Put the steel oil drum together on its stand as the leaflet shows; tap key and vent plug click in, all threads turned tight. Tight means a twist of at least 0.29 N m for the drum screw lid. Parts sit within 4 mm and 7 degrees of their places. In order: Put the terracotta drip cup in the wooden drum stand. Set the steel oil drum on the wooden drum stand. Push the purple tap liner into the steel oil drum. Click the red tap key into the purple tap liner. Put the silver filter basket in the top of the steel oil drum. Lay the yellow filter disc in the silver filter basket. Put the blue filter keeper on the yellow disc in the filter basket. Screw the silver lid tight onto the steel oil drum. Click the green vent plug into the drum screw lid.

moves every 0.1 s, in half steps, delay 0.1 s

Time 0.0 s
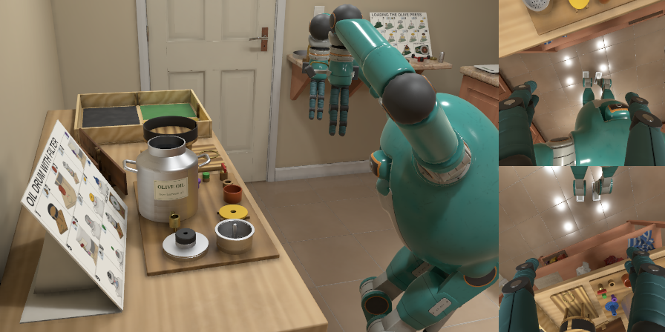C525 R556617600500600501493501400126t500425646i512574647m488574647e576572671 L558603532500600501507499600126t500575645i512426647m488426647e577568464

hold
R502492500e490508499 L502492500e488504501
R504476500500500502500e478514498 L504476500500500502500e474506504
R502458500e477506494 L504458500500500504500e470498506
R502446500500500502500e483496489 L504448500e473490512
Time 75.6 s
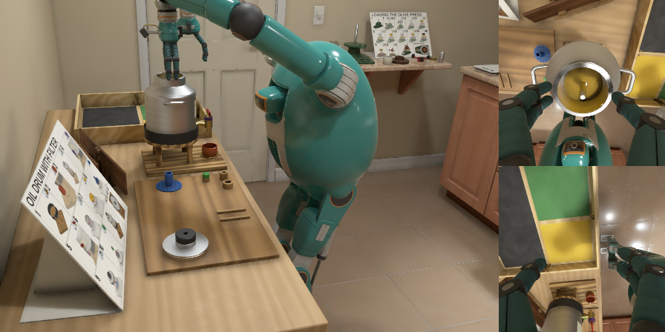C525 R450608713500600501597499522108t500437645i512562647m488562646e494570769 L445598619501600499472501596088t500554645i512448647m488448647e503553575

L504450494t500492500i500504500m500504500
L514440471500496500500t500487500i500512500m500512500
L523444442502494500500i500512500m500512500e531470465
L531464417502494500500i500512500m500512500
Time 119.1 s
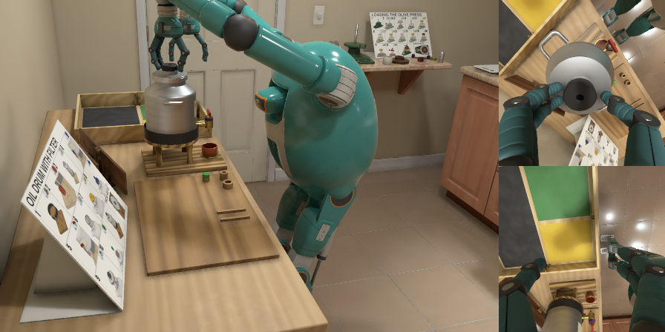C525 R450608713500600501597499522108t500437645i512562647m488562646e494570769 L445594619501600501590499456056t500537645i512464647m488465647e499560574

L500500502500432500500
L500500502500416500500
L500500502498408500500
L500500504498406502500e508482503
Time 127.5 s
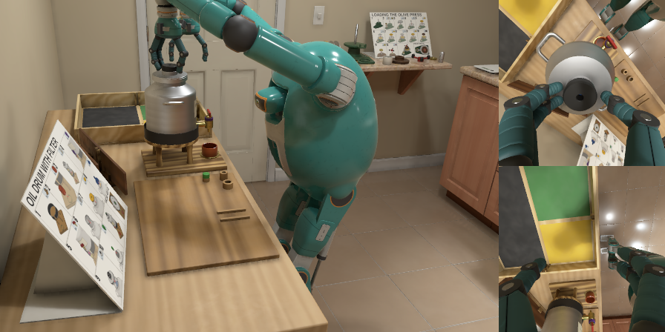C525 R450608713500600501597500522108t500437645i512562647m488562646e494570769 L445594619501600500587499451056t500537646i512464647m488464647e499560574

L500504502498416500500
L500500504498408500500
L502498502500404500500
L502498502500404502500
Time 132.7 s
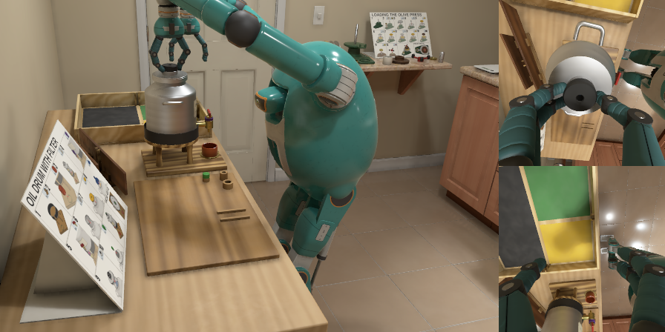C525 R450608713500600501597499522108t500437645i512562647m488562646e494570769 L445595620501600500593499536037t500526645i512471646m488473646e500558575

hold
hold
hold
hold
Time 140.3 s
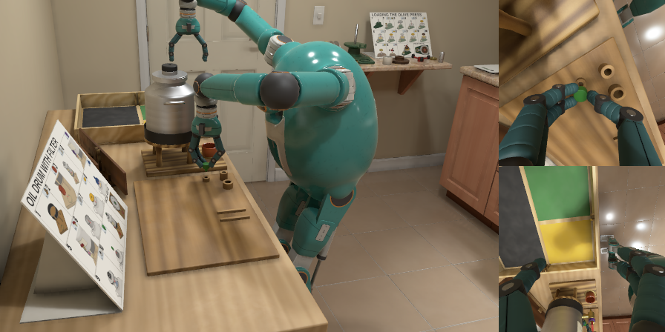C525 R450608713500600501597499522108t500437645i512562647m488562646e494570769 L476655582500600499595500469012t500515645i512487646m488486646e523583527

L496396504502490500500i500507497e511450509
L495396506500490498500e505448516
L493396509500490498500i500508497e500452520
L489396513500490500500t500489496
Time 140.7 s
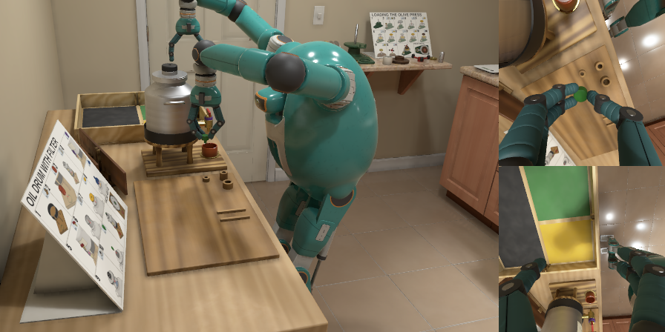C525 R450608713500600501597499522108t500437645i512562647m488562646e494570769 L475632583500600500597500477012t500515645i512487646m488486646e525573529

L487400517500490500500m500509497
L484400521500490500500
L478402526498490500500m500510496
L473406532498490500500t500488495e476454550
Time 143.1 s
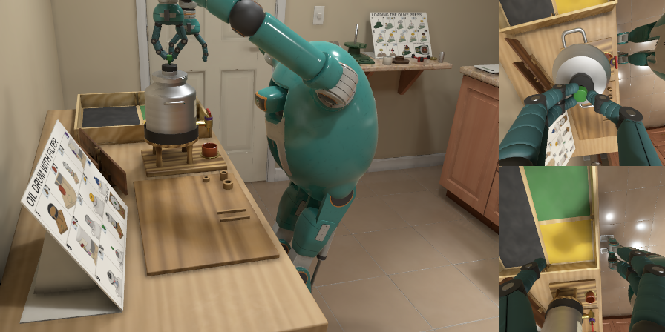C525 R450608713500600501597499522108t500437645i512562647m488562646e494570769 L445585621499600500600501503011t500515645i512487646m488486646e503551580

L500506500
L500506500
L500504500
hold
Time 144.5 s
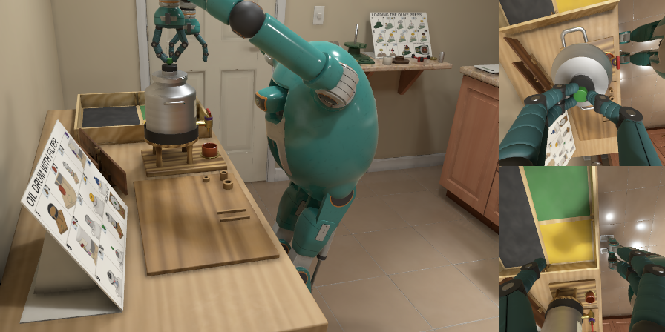C525 R450608713500600501597499522108t500437645i512562647m488562646e494570769 L445588621498600499600502503011t500515645i512487646m488486646e503552578

L500510498t500472485i500522489m500523490
L500514498t500462474i500531482m500532483
L498516500t500462473m500532482
L498520500t500463474
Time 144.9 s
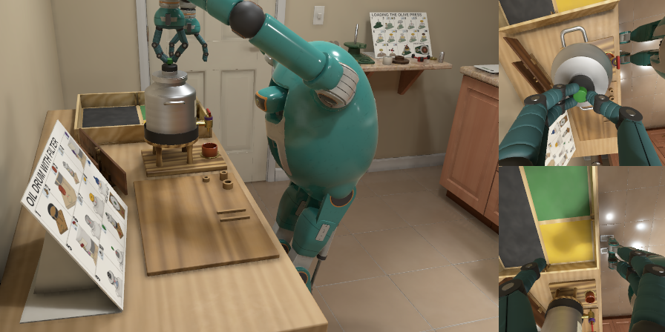C525 R450608713500600501597500522108t500437645i512562647m488562646e494570769 L445588620498600499600502503009t500514644i512488646m488486646e503552578

L498522500t500464475m500533482
L496526500i500531482
L496528500
L496532500
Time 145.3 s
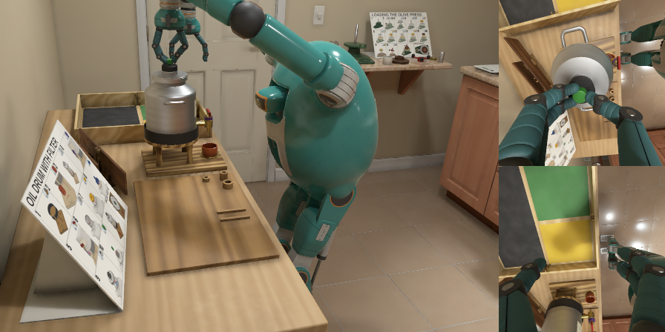C525 R450608713500600501597500522108t500437645i512562647m488562646e494570769 L445589621497600499600503503008t500512643i512488645m488486646e503552577

L494530500
L494532500
L494532500
hold
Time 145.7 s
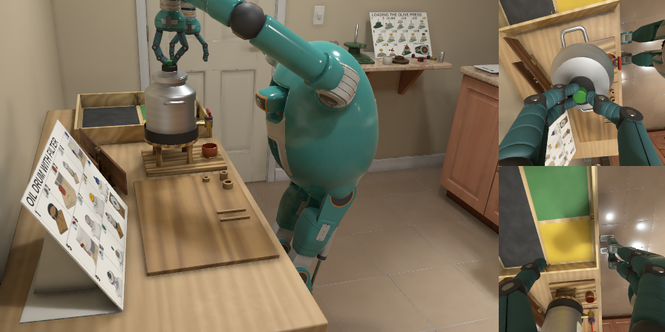C525 R450608713500600501597500522108t500437645i512562647m488562646e494570769 L445590621497600500600503503008t500513643i512488645m488486646e503553576

hold
L494516500t500467479i500527486m500529485
L496502500t500472484i500523489m500525488
L498496500t500477488i500518492m500520491
L498492502t500482492i500513495m500515494
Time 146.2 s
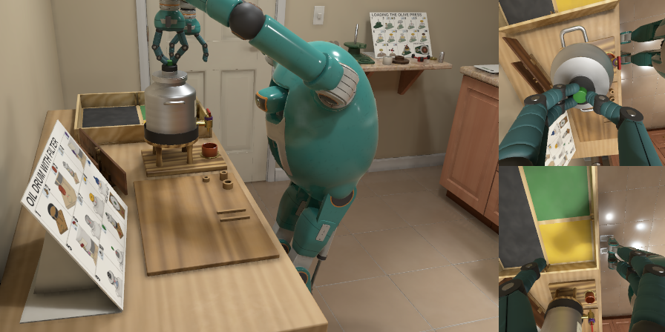C525 R450608713500600501597499522108t500437645i512562647m488562646e494570769 L445590621498600499600502503009t500514644i512488645m488487646e502553577

L500492502t500488495i500509497m500511496
Lt500489496i500508497m500510497
hold
hold
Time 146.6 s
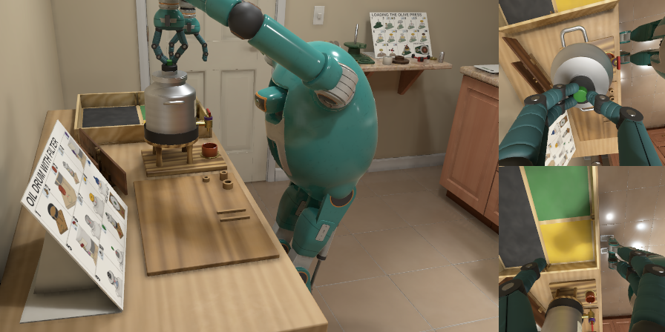C525 R450608713500600501597500522108t500437645i512562647m488562646e494570769 L445589621498600499600502503011t500515645i512488646m488486647e502553578

L500496500
L500498500500498500500t500491496i500506497m500508497
Lt500497499i500502499m500503499
L500496500500500500500t500501500i500499500m500499500
Lt500502500i500498500m500498500
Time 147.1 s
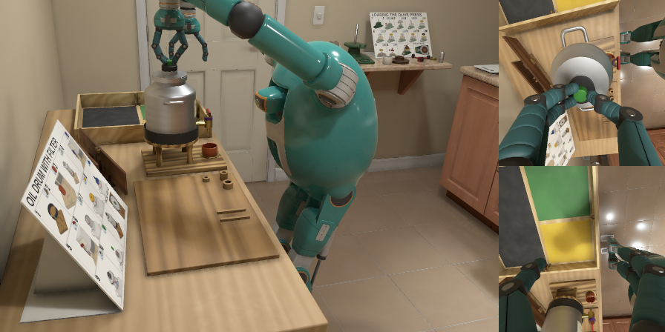C525 R450608713500600501597500522108t500437645i512562647m488562646e494570769 L445589621498600499600502503012t500515645i512487646m488485647e502552578

Lt500503500i500497500m500497500
Lt500504500i500496500m500496500
Lt500505500i500493500m500493499
Lt500504500m500495499
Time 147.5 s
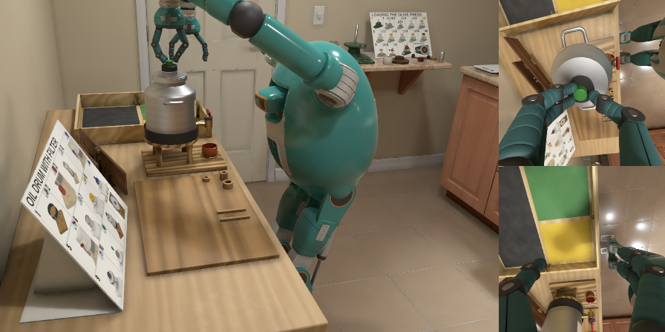C525 R450608713500600501597500522108t500437645i512562647m488562646e494570769 L445588621498600499600502503018t500519645i512484646m488482647e503552578

Lm500498499
L502498500
L510482501500504500500t500501500
L524464504500512500500t500505500i500495500m500496500
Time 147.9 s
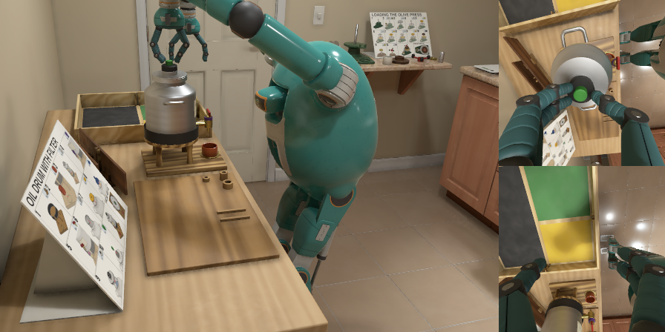C525 R450608713500600501597499522108t500437645i512562647m488562646e494570769 L445588621498600499600502503027t500522645i512479646m488478646e502552578

L549470508500522500500t500513500i500487500m500487500
L571486510500532500500t500513500i500487500e527482456
L577498510500536500500m500491500e526484454
L575502510500538498500e523490460
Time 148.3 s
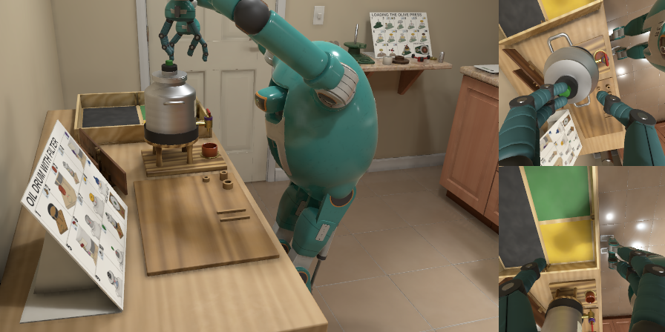C525 R450608713500600501597499522108t500437645i512562647m488562646e494570769 L455583622497600499599502487047t500533645i512469647m488468646e507548573

L571504512502538498500e519494464
L571506512502536498500e518496468
L571508510500536498500
L571506510500536500500
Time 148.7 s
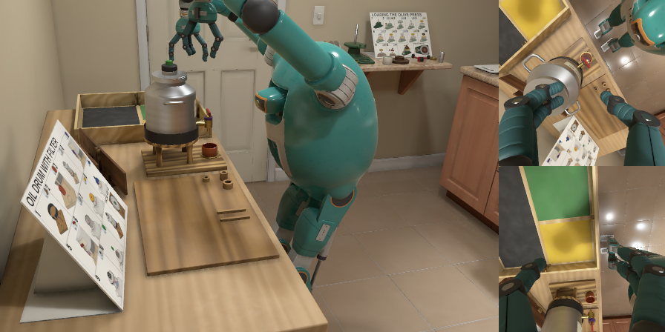C525 R450608713500600501597499522108t500437645i512562647m488562646e494571769 L471584625498600500592502460054t500537645i512465646m488465646e511547565

L573512510500536498500
L573508512500536498500
L563506511500528498500e513496485
L547506506500520498500e511494491
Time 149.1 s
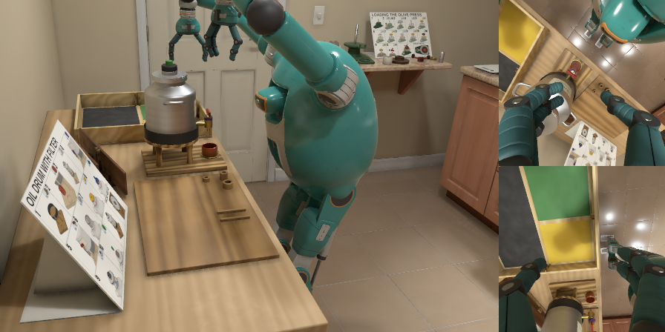C525 R450608713500600501597499522108t500437645i512562647m488562646e494570769 L487585627498600501577502437055t500537645i512465646m488465646e514547560

L526504504
L508502501500504500500
hold
hold
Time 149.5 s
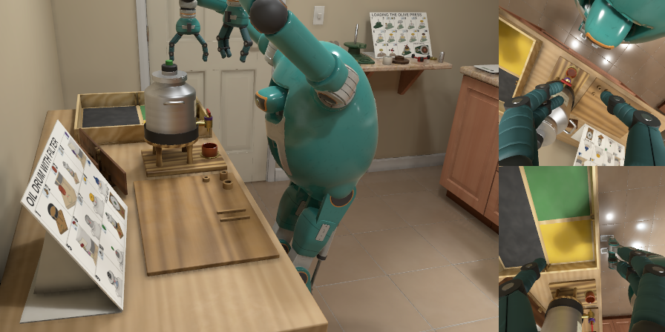C525 R450608713500600501597500522108t500437645i512562647m488562646e494570769 L494586629498600501571502429055t500537645i512465646m488465646e516546559

hold
hold
hold
hold
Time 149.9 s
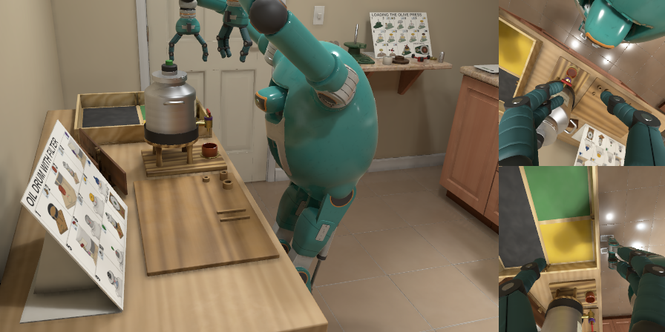C525 R450608713500600501597499522108t500437645i512562647m488562646e494570769 L494586628498600501571502429055t500537645i512465646m488465646e516546559

hold
hold
hold
hold
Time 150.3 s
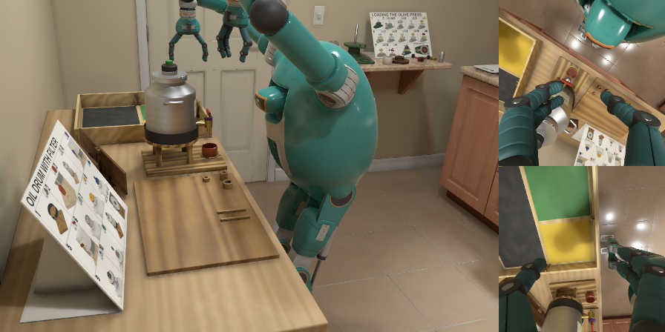C525 R450608713500600501597499522108t500437645i512562647m488562646e494570769 L494586628498600501571502429055t500537645i512465646m488465646e516546559

done
